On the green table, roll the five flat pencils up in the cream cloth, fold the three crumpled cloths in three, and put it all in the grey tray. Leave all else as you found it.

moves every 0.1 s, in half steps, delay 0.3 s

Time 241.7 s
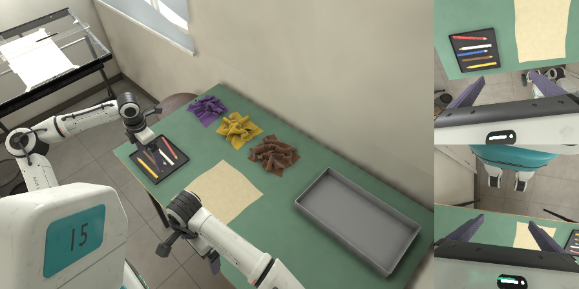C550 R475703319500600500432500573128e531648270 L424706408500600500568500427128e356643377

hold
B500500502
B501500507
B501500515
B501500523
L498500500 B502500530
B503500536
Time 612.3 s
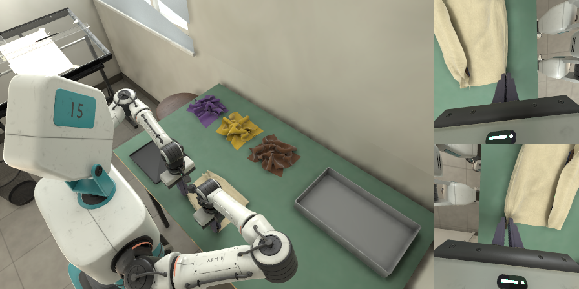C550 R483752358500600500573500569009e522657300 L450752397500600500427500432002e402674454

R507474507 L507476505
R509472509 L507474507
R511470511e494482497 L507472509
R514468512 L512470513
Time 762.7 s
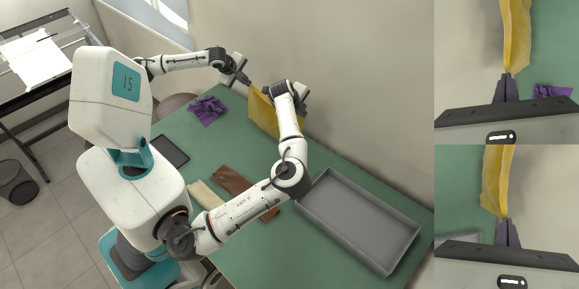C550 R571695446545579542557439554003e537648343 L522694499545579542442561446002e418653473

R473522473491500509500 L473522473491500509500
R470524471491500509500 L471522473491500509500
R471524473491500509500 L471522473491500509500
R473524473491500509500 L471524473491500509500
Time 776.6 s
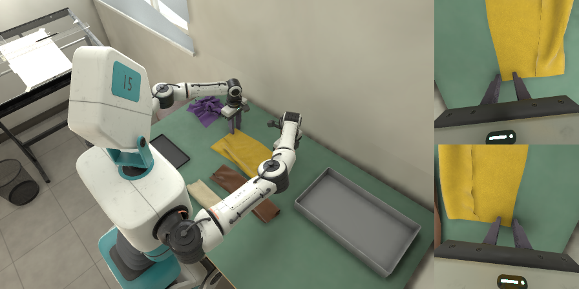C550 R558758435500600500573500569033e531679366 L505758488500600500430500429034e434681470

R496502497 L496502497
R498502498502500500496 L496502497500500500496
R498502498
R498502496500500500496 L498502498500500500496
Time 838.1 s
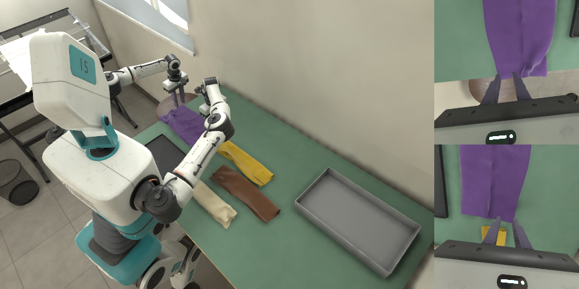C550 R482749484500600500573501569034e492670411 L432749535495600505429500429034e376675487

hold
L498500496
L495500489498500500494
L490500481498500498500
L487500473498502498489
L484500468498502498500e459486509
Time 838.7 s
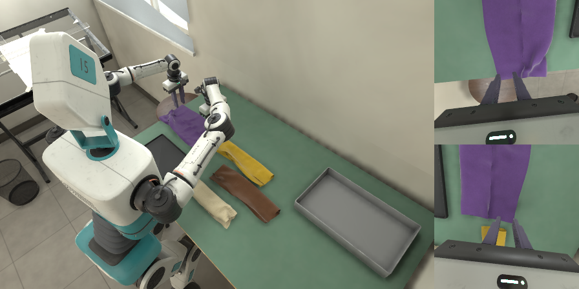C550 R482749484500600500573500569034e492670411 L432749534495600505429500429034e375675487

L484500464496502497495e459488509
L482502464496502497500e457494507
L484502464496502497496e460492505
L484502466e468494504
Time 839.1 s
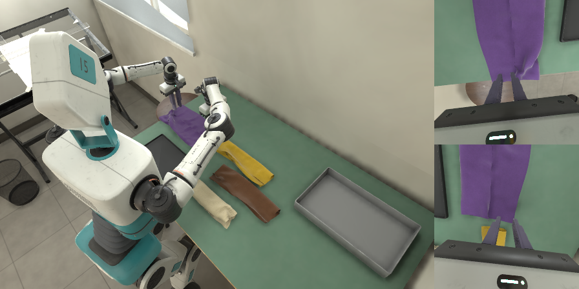C550 R482749484500600500573501569034e492670411 L429749528497600504429500430018e367673489

L487502471496502498500
L489502479
L492504487
L497506492
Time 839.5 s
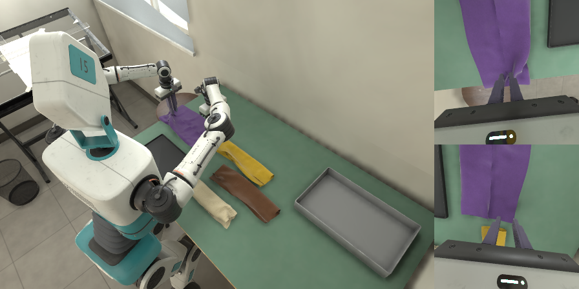C550 R482749484500600500573500569034e492670411 L426750520499600502428500431014e358671490

L500510498
L500516500
L500520500
L500520500
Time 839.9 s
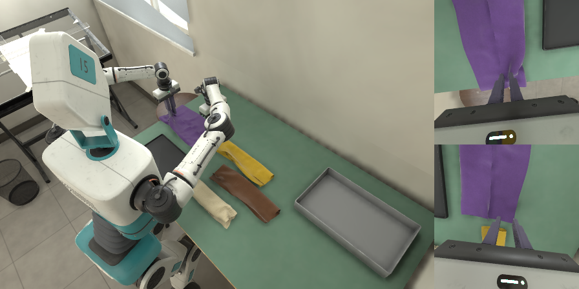C550 R482749484500600500573500569034e492670411 L424751517500600500427500431014e355672490

L500520500500500498500
L500516500500500498497
L500512500500500500510
L498506498500500500506
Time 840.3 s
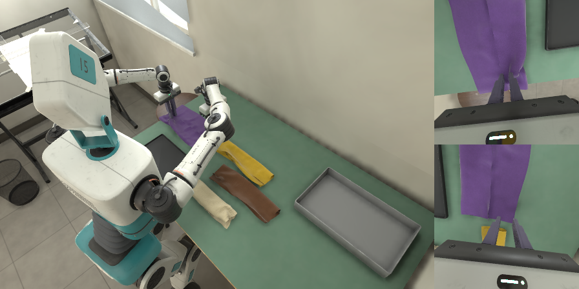C550 R482749484500600500573500569034e492670411 L424755517500600500427500431014e356674490

L493502495500500500515
L493500493
L493500495500500500517
L493500495
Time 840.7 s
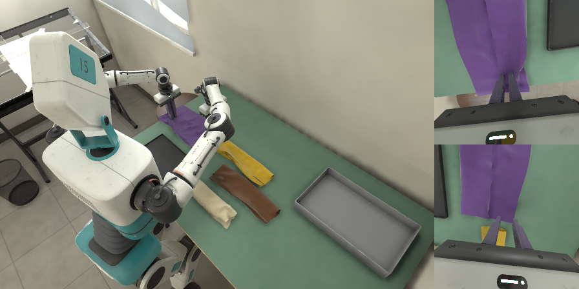C550 R482749484500600500573500569034e492670411 L424757517500600500427500431011e355675490

L493500493500500500525
L493500493
L493500495500500500508
L493500495
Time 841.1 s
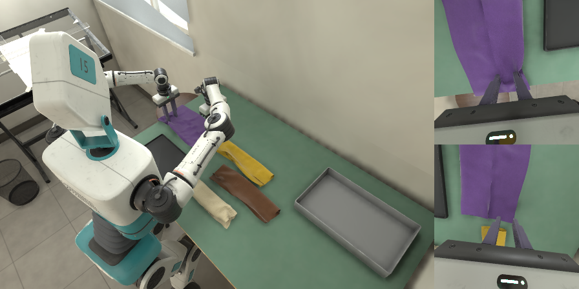C550 R482749484500600500573500569034e492670411 L422757516500600500427500431045e353675490

L491500495500500500509
L493500493
L493500493500500500508
L493500493
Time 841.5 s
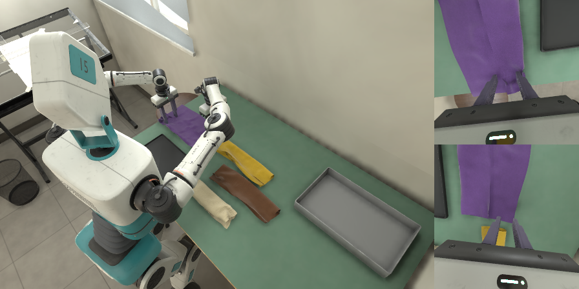C550 R482749484500600500573500569034e492670411 L421757514500600500427500431061e351675490

L493500493498500500508
L493502495
L493502495
L496500497
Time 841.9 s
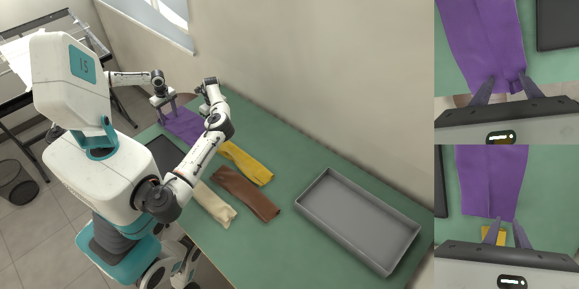C550 R482749484500600500573500569034e492670411 L419757513500600500427500431078e349674490

hold
L500494500
L500488500e502490500
L500482500e498484498
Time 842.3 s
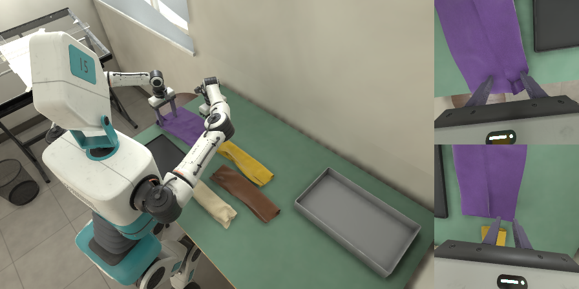C550 R482749484500600500573500569034e492670411 L418757512500600500427500431078e348675490

L500476500
L500472500
L500474500
L500480500
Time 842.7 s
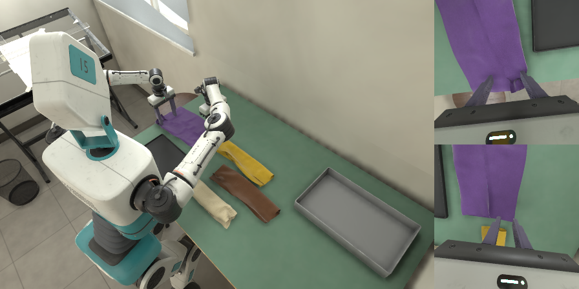C550 R482750484500600500573500569034e492670411 L418754512500600500427500431078e348673490

L500486500500500502497
L503494506
L507498511502500500500
L512502519502500500495
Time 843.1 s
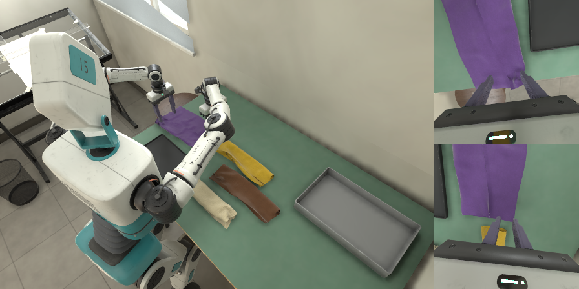C550 R482749484500600500573500569034e492670411 L418749512500600500427500431078e347670490

L517502526502498502486
L522502534
L525500537502498502491
L525502541504498503500
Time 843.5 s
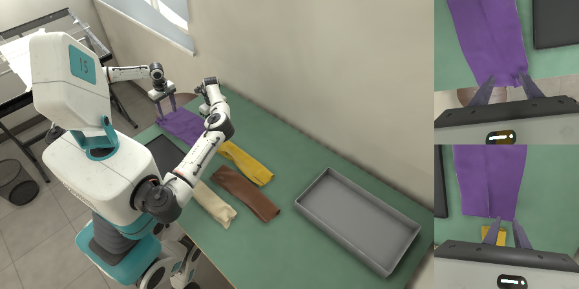C550 R482749484500600500573500569034e492670411 L420749515499600500428500431061e349670490

L527502543504498503491
L527502541504498502500e552504494
L525502539504498502494e549500490
L522500536504500502500
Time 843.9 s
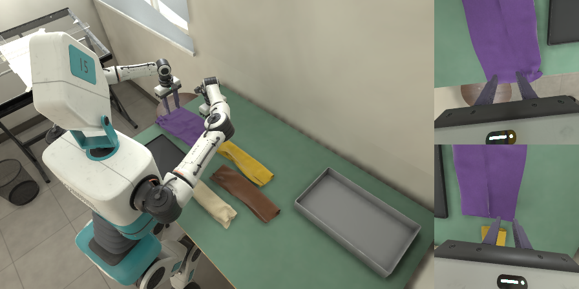C550 R482749484500600500573500569034e492670411 L426749524497600502429499430043e359672490

L520500530504500502500
L513502523
L508502515
L505500507
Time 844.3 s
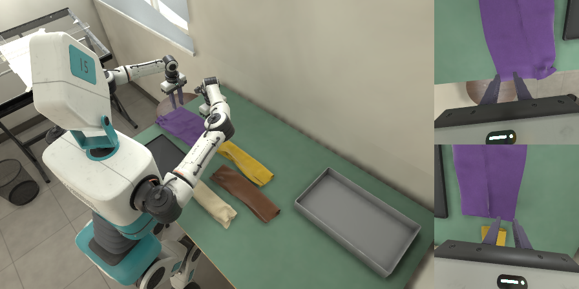C550 R482749484500600500573500569034e492670411 L431749532496600504429500429037e371673488

L502500502502500500497
hold
hold
hold
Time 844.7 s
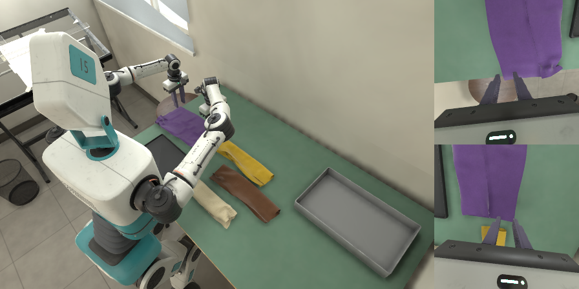C550 R482749484500600500573500569034e492670411 L433749534495600505429500429037e376675486

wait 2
L496498497
L491498493498500500504
L484496486
L479496478498500498507
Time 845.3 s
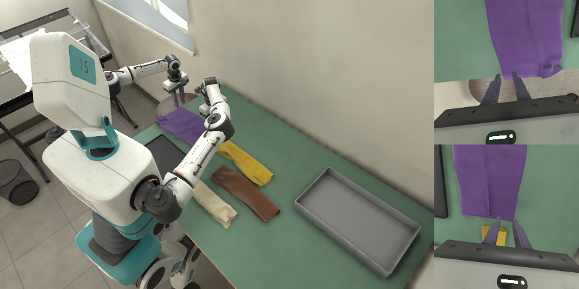C550 R482749484500600500573500569034e492670411 L433750534495600505430501429034e375674487

L475494473498502496500
L470496469496502497504
L468494468496502498500
L468494468496502498503
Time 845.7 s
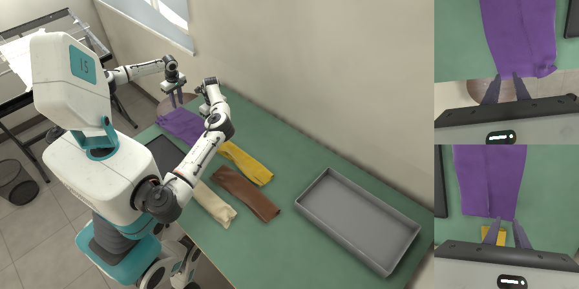C550 R482749484500600500573501569034e492670411 L430749532495600505429500429034e369673488

L468494468e452488502
L468496470496502498500e454488499
L473494473
L477496477496502498503
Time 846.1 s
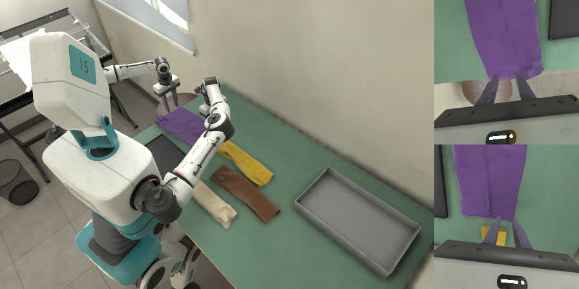C550 R482749484500600500573501569034e492670411 L423747524498600502428500430047e357671490

L484498482
L489498489
hold
hold
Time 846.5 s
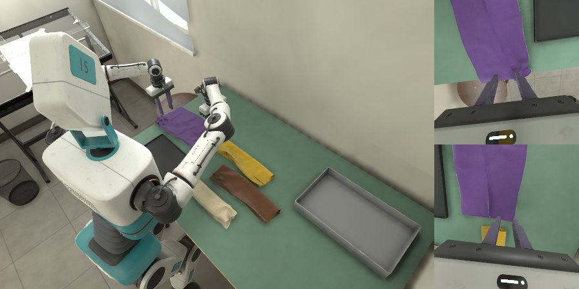C550 R482749484500600500573501569034e492670411 L416746518500600501427500431050e347670490

hold
L498502496500500500496
L496504497500500500484
L493508495
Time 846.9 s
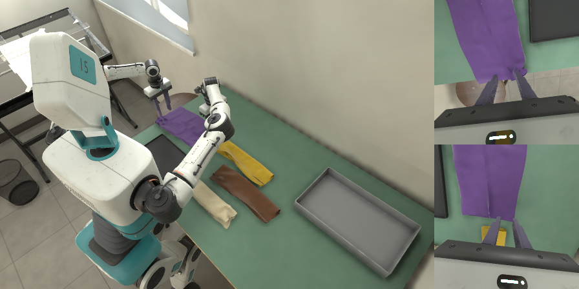C550 R482749484500600500573500569034e492670411 L415746517500600500427500431050e345669490

L491510493500500500471
L487512491
L485514492500500500489
L487514491
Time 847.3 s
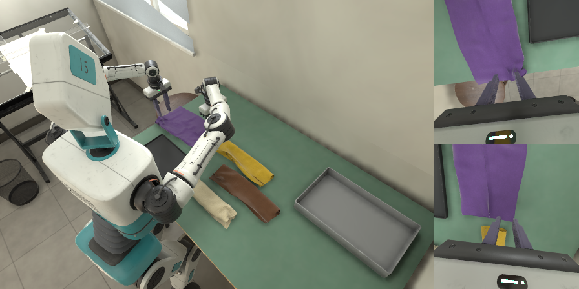C550 R482749484500600500573500569034e492670411 L414747516500600500427500431046e344670490

L491514491
L493514493
L494514497
L496514498
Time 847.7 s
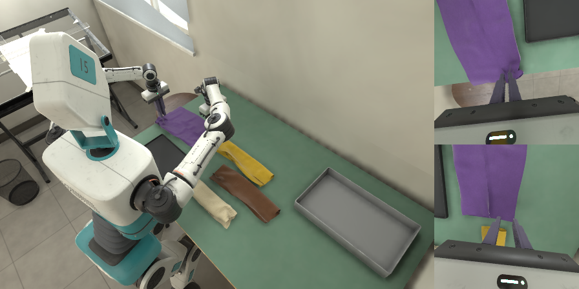C550 R482749484500600500573500569034e492670411 L411750514500600500427500431009e341671490

L500514500500500500503
L500514500500500500503
L500514500500500500503
L500514500500500500503
